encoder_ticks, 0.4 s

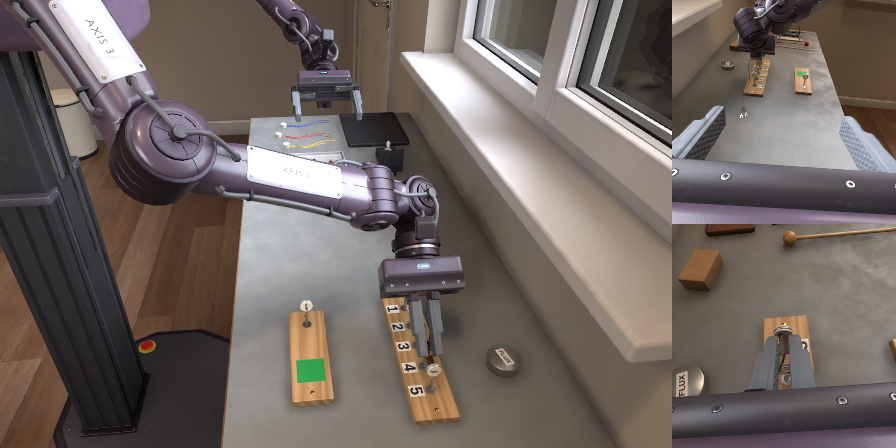R joints 31 30 -52 62 0 -93 -59, 530 -413 66, 0 -79 -62, -100 0 1, 9. L joints 57 59 -95 95 -13 44 -137, 442 81 207, 1 -96 -27, -100 -1 1, 110. Torso joints 846. Camera 353 -861 577, 9 83 -56, 99 -11 0
2401,2394,1455,2748,2051,990,1374,9,2697,2720,962,3127,1899,2543,492,110,846

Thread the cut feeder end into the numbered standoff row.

2398,2394,1467,2747,2048,997,1370,0,2697,2720,962,3127,1899,2543,492,110,846
